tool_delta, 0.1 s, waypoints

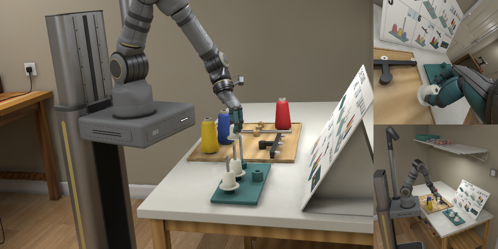R 116 388 1337, 0 100 0, 26 0 -97, 23, tips 13 20 104, 17 55 105, 3 56 106. Base. Camera 1246, -2 26 96, 100 9 0

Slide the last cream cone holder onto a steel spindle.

R482568435500500466486t501519494i500489497m501493498 B500500500
